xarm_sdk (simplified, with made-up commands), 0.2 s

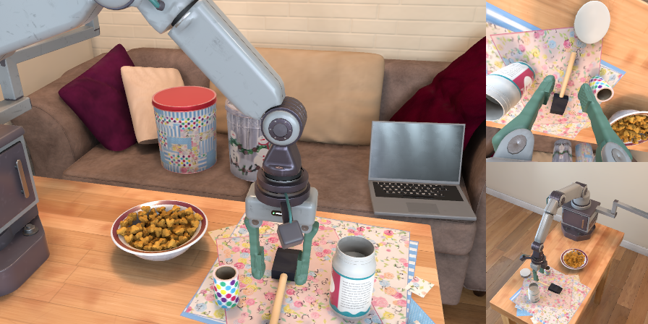R 513 11 79, -1 1 -100, -100 -4 1, 42. Camera 606 -509 508, -24 86 -45, 97 26 -2
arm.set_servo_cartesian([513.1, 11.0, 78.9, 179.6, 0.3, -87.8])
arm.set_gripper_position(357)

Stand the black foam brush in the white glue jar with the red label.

arm.set_servo_cartesian([511.5, 11.0, 47.5, 179.6, 0.3, -87.9])
arm.set_gripper_position(251)
